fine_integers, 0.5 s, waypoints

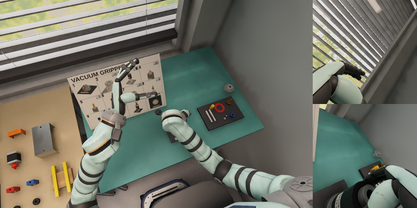R 438 -123 116, 0 1 -100, 35 -94 -1, 49, tips 13 6 104, 19 67 105, 4 68 105. L 448 48 539, 15 -98 12, -93 -19 -31, 81, tips 13 10 103, 18 -89 104, 3 -89 105. Base. Camera 182 134 953, 40 -19 -90, -35 -93 4
43809,-12333,11592,-30821,-5534,-75,4899,1326,598,10440,1881,6672,10521,401,6843,10523,44841,4797,53900,10897,-12852,16260,8060,1269,1027,10333,1784,-8898,10428,341,-8947,10526,0,0,0

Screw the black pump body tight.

43508,-12590,11553,-30897,-5942,15,3475,1257,985,10438,1883,6476,10525,402,6736,10515,44718,4580,53946,10896,-12876,16256,8060,1268,1025,10334,1784,-8896,10429,341,-8945,10527,-4,13,3
